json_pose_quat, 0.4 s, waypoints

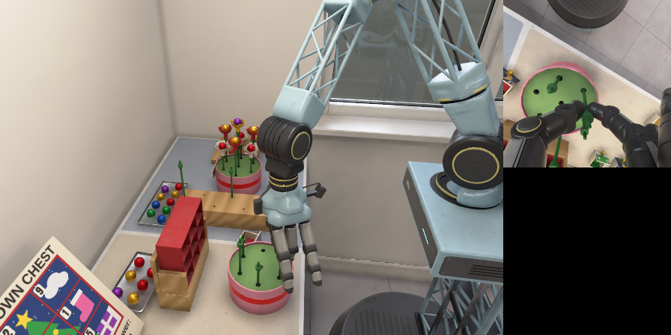R 496 214 167, -4 9 -100, -48 87 10, 0, tips 0 -14 175, 30 108 170, 0 10 178, -30 99 175. Base. Camera 473 820 786, 13 -83 -54, -99 -16 0
{"arm": {"position": [0.496, 0.214, 0.167], "rotation": [0.010, 0.249, -0.967, -0.047], "gripper": 0.000, "thumb": [0.000, -0.014, 0.175], "index": [0.030, 0.108, 0.170], "middle": [0.000, 0.010, 0.178], "ring": [-0.030, 0.099, 0.175]}, "base": [0.000, 0.000, 0.000]}

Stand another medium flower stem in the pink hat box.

{"arm": {"rotation": [0.009, 0.249, -0.967, -0.047], "gripper": 0.005, "thumb": [0.000, -0.017, 0.175], "index": [0.030, 0.109, 0.170], "middle": [0.000, 0.013, 0.177], "ring": [-0.030, 0.100, 0.175]}}
